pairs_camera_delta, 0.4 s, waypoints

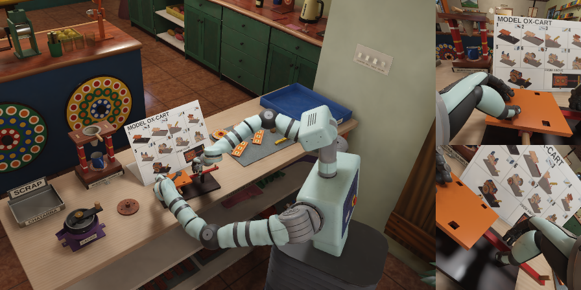R -99 134 1823, -12 82 56, -50 -54 68, 24, tips 13 21 105, 18 58 105, 3 57 105. L -219 161 1741, 38 17 91, 83 37 -42, 20, tips 13 -23 105, 18 -55 105, 4 -56 105. Base. Camera 2088, 4 -80 -60

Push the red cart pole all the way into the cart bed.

R: position x=-1 y=+5 z=+5 rotation rx=-0.1 ry=+0.1 rz=+0.0 grip=-1 thumb thumb_x=+0 thumb_y=+1 thumb_z=+0 index index_x=+0 index_y=+0 index_z=+0 middle middle_x=+0 middle_y=+0 middle_z=+0 | L: position x=+0 y=+6 z=+4 rotation rx=-0.2 ry=+0.0 rz=-0.1 grip=+3 thumb thumb_x=+0 thumb_y=+0 thumb_z=+0 index index_x=+0 index_y=+0 index_z=+0 middle middle_x=-2 middle_y=-6 middle_z=+3 | base forward=+0 left=+0 turn_left=+0.0
